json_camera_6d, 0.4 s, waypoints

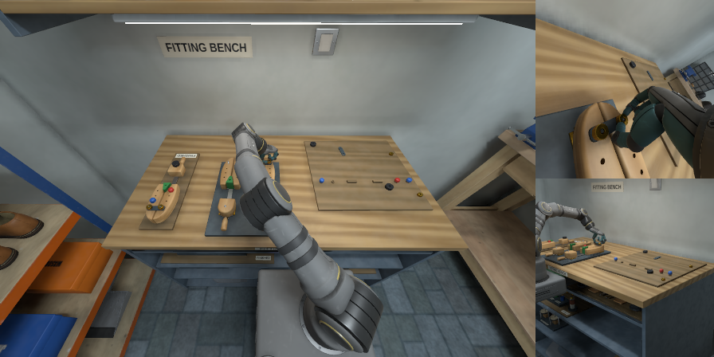R 7 -70 797, 0 65 76, 87 -37 32, 7, tips 14 25 90, 15 52 91, 6 37 53. Base. Head 0 49. Camera 621, 0 -65 -76
{"arm": {"position": [0.007, -0.070, 0.797], "rotation": [-0.489, -0.660, 0.570, 0.872, -0.371, 0.319], "gripper": 0.007, "thumb": [0.014, 0.025, 0.090], "index": [0.015, 0.052, 0.091], "middle": [0.006, 0.037, 0.053]}, "base": [0.000, 0.000, 0.000], "head": [0.001, 0.862]}

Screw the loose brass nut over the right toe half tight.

{"arm": {"position": [0.007, -0.072, 0.797], "rotation": [-0.984, -0.138, 0.116, 0.180, -0.742, 0.646], "gripper": 0.011, "thumb": [0.014, 0.022, 0.090], "index": [0.015, 0.056, 0.091], "middle": [0.006, 0.037, 0.055]}, "base": [0.000, 0.000, 0.000], "head": [-0.006, 0.860]}
